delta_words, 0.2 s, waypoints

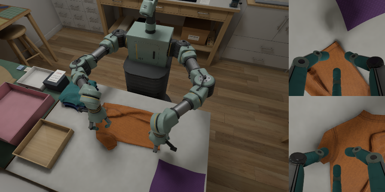R -240 760 354, -3 100 -9, 67 9 74, 39, tips 0 -28 147, 24 13 146, -24 14 146. L 66 778 260, 0 100 0, -29 0 -96, 37, tips 0 27 147, 23 -13 147, -23 -13 147. Base. Camera 863, 0 81 59, 100 0 0

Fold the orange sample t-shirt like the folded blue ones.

R right 2 down 7 near 27 tipnear 2 ccw 9 tipleft 2t500500500i500500500m500500500 L right 0 open 1t500500500i499500500m500500500 B500500500
